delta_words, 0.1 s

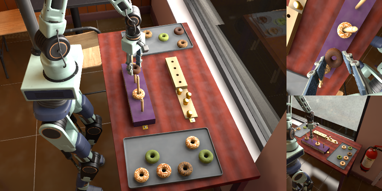R -52 973 992, -1 100 0, -59 -1 -81, 51. Base. Camera 1113, -1 76 64, 100 1 0

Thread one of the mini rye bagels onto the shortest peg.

R down 5 close 1 B500500500
